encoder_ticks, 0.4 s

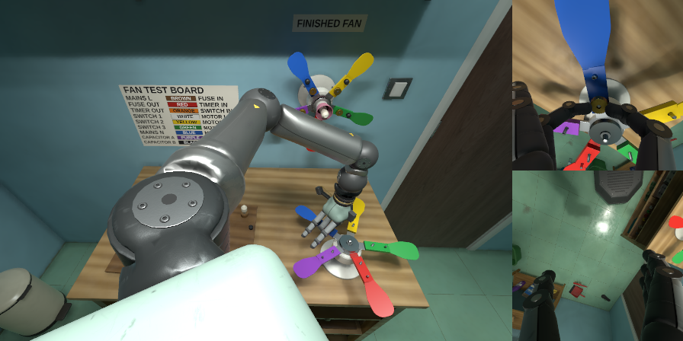R joints -38 143 49 102 -77 37 54, 522 -271 453, 0 0 -100, 0 100 0, 126, tips 0 -75 145, 23 74 147, 0 74 147, -23 74 147. L joints 85 53 -108 91 -70 -1 -47, 509 352 118, -5 -1 -100, 99 9 -5, 17, tips 0 19 129, 23 -100 132, 0 -15 129, -23 -103 128. Torso joints 870. Base. Head 64 42. Camera 93 75 783, 32 66 -67, 90 -44 0
1611,3672,2606,3204,1167,2467,2660,126,0,-75,145,23,74,147,0,74,147,-23,74,147,3020,2653,815,3086,1253,2036,1517,17,0,19,129,23,-100,132,0,-15,129,-23,-103,128,870,0,0,2048,2774,2530

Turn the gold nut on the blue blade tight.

1605,3670,2606,3208,1173,2461,2666,126,0,-75,145,23,74,147,0,74,147,-23,74,147,3066,2626,728,3100,1282,2020,953,2,0,5,120,23,-100,132,0,6,117,-23,-104,129,875,0,0,2048,2774,2530
